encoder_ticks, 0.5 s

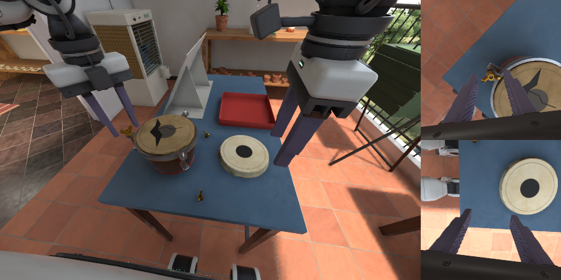R joints 124 32 -93 108 -58 96 -8, 361 -103 191, 0 0 -100, 100 -8 0, 70. L joints 130 58 -111 108 -66 97 -78, 408 286 154, 0 0 -100, 81 -58 0, 45. Torso joints 215. Base. Head 8 46. Camera 150 11 405, 69 10 -72, 14 -99 0
3456,2413,994,3281,1387,3135,1955,70,3522,2703,787,3272,1293,3149,1160,45,215,0,0,2048,2139,2572

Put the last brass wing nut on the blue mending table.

3456,2413,994,3281,1387,3135,1955,70,3522,2703,788,3272,1292,3148,1159,23,215,0,0,2048,2140,2571
